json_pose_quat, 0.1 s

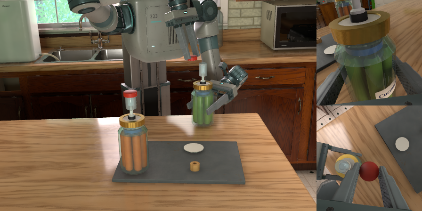R 494 -87 1205, 31 10 -94, 31 -95 0, 39. L 481 -45 986, 27 -91 -31, -96 -28 0, 89. Base. Camera 1697 -822 1514, -85 42 -34, 45 89 -4
{"right": {"position": [0.494, -0.087, 1.205], "rotation": [0.027, -0.974, -0.155, -0.165], "gripper": 0.039}, "left": {"position": [0.481, -0.045, 0.986], "rotation": [0.354, 0.647, -0.484, 0.471], "gripper": 0.089}, "base": [0.000, 0.000, 0.000]}

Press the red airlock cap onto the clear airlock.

{"right": {"position": [0.489, -0.073, 1.203], "gripper": 0.029}, "left": {"position": [0.480, -0.046, 0.986], "rotation": [0.352, 0.647, -0.486, 0.470], "gripper": 0.079}}
